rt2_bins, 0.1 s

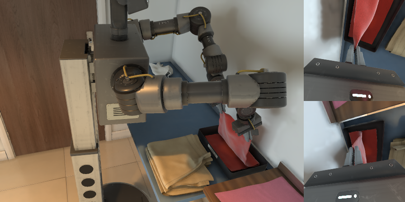R 586 -185 198, 38 5 -92, -91 -14 -38, 4. L 555 25 198, 38 6 -92, -91 -14 -38, 6. Base. Camera -16 -912 924, 18 81 -56, 98 -18 5

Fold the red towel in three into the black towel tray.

0 123 127 123 129 131 128 255 123 127 123 126 131 128 239 128 128 128
